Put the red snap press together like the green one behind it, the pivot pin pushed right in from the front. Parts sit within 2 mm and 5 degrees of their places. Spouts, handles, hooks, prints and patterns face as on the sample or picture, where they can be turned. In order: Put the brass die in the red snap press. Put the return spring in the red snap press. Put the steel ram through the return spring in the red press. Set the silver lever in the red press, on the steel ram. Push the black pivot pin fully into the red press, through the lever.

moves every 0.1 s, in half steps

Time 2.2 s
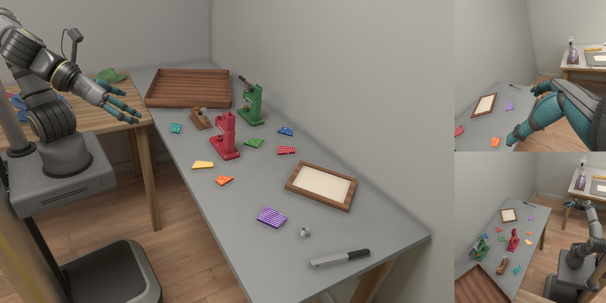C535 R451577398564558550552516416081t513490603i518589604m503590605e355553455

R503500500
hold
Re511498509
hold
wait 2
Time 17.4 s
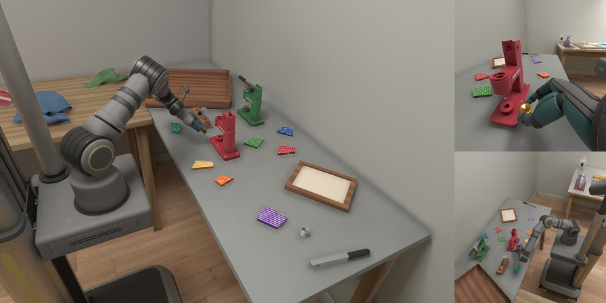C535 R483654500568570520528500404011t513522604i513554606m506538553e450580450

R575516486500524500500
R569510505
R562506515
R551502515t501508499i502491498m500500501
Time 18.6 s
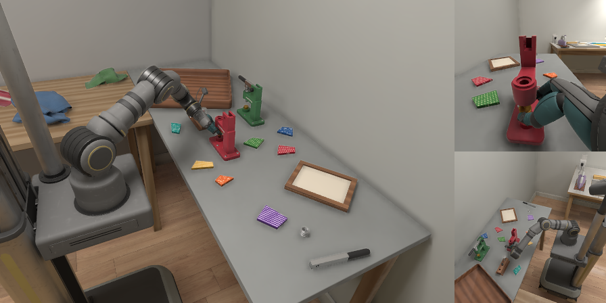C535 R499656501570570513518500402010t513523605i513553606m506538553e453588452

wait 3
R500500497
R500504497499500499500
R499508496
R500510497
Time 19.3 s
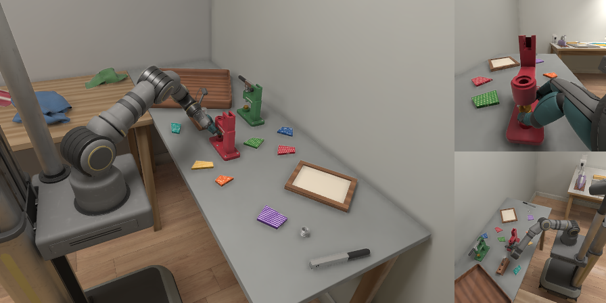C535 R499657500570570512518500402010t513523605i513553605m506538553e453589452

R500510497
R500510497
R500512497
R501514499
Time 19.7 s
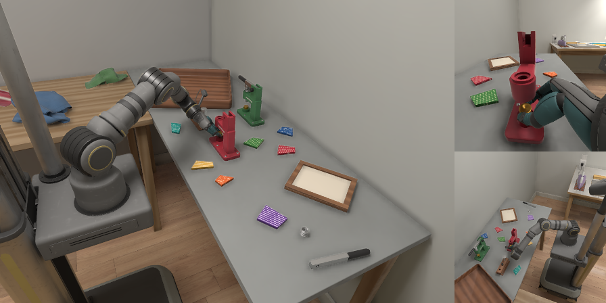C535 R499659500570570512518499402010t513523605i513553605m506538553e453589452

R501512499
R501508499
hold
hold
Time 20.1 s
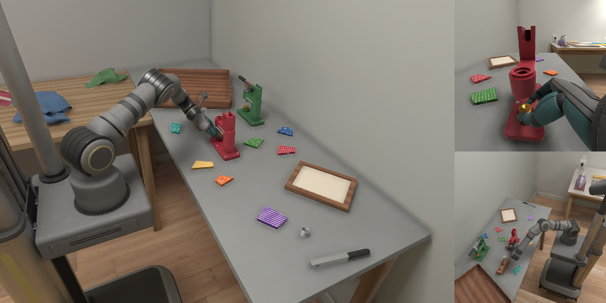C535 R499660500570570512518499402010t513523605i513553605m506538553e453591453

hold
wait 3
R501500499t500507498i501493498
R501502499t500501500i500499500
Rt500499500i500501500
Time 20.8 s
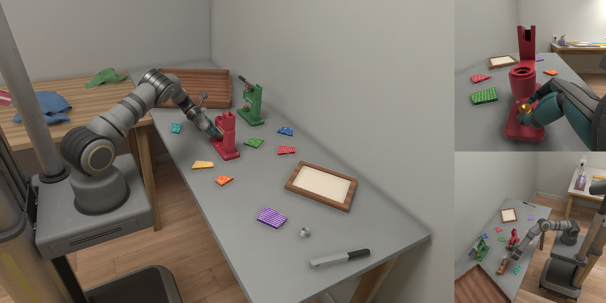C535 R499660500571570512518499402011t513522605i513554605m506538553e453591453

Rt500499500i500502500
Rt500498500i500502500
R497500497t500497500i500503500
R486494491t500494500i500507500m500499503
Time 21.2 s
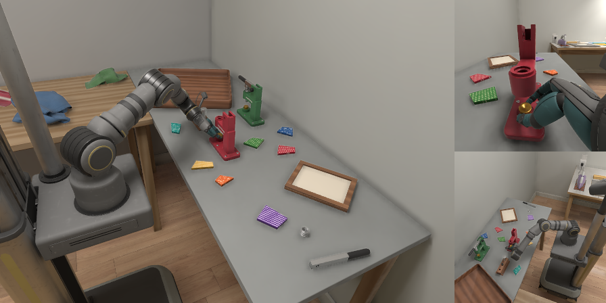C535 R499661500570570512518499402015t513520605i513557606m506538553e453591453

R473490484t500496500m500499506
R457484473m500499506
R450480460m500500505
R464480432500498503500m500500504
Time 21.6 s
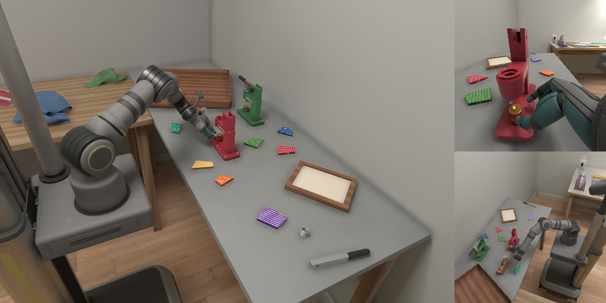C535 R494659497571570512518499402021t513516605i513563606m506536559e453587451

R487480401498498507500
R517482374497496508500
R536486359497496511500
R549488352496496513500
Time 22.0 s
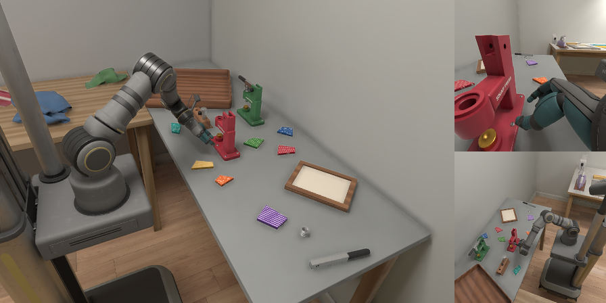C535 R492657485568572513520499402021t513516605i513563606m506536562e455575441

R554490349496498513500e513428401
R557490349496498513500e504432401
R560488350496498513500e494438402
R564488351496496513500
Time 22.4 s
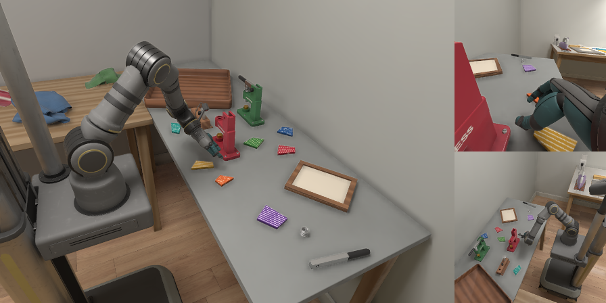C535 R501655460563576514522499402021t513516605i513563606m506536562e457564427

R567488354496496513500
R573490357496496513500
R576490360497496511500
R583490361498496513500
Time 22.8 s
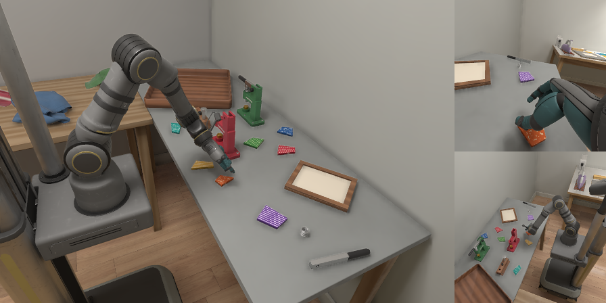C535 R512654439558581513524499403021t513516605i513563606m506536562e453557414

R587488365498496513500
R592488368497496511500
R595488371497496511500
R601488374497494511500
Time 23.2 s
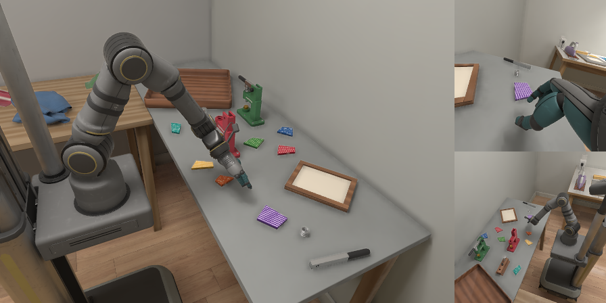C535 R525652420552584514526499404021t513516605i513563606m506536562e452555406

R604488377497494511500
R605488378497494511500
R606490380497496511500
R606488380497496511500e542532448
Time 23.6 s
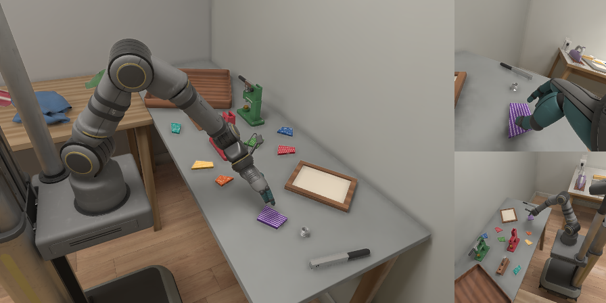C535 R538651404547587514529500404021t513516605i513563606m506536562e456557400

R604492383497496511500
R592502402497496508500
R575514428
R553522457497498503500
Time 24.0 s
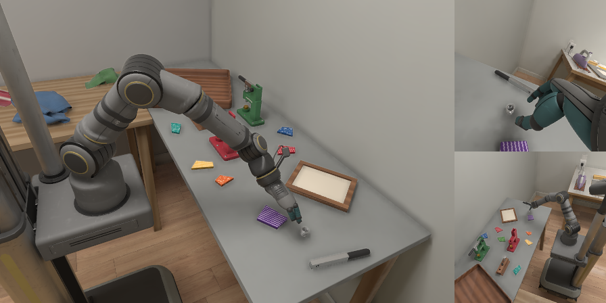C535 R553651387541590514531500405021t513516605i513563606m506536562e462563393

R533522479
R517516495
R508510500500500500500
hold
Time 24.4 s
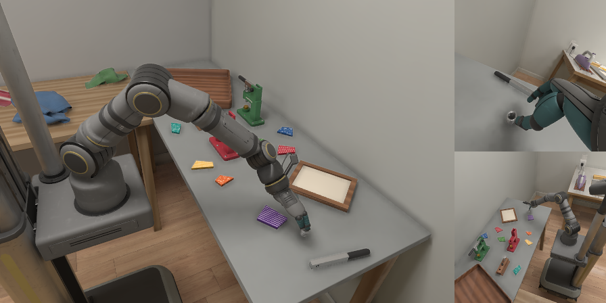C535 R558654384541591513531500405021t513516605i513563606m506536562e466566392

hold
R500500500
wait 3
R499500501
hold
hold
